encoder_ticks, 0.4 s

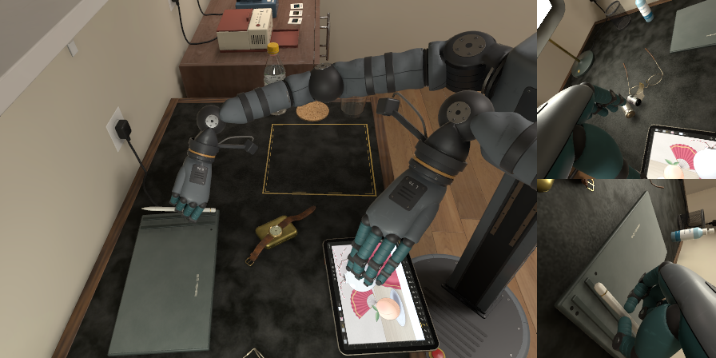R joints 67 54 -63 36 107 -53 -97, 577 -478 44, 35 -34 -87, 60 80 -7, 0, tips 18 35 106, 19 55 107, 7 43 68, -10 41 60, -21 40 55. L joints 105 7 -87 100 68 -94 91, 435 -73 214, 0 0 -100, -100 0 0, 96, tips 15 12 123, 21 -106 124, 4 -106 125, -13 -107 122, -28 -104 102. Torso joints 622. Camera 752 99 719, -40 -57 -72, -77 64 -7
2812,2661,1336,2452,3267,1443,942,0,18,35,106,19,55,107,7,43,68,-10,41,60,-21,40,55,3243,2132,1063,3182,2827,978,3083,96,15,12,123,21,-106,124,4,-106,125,-13,-107,122,-28,-104,102,622

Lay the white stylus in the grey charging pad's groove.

2813,2647,1339,2423,3265,1451,930,0,18,37,106,20,53,106,6,43,67,-10,41,60,-21,40,55,3244,2132,1063,3182,2828,978,3083,96,15,12,123,21,-106,124,4,-106,125,-13,-107,122,-28,-104,102,622
